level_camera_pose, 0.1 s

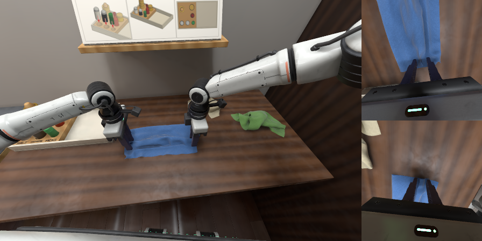R 56 489 316, -2 100 0, 11 0 -99, 31. L -221 489 299, 2 100 0, 11 0 -99, 33. Base. Head 3 49. Camera 1304, 0 75 66, 100 0 0
R514622329498600500511500401031 L445622325502600500511500401033 B500500500 E500500

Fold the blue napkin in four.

R514622328498600500511500401036 L445622324502600500511500401039 E500499
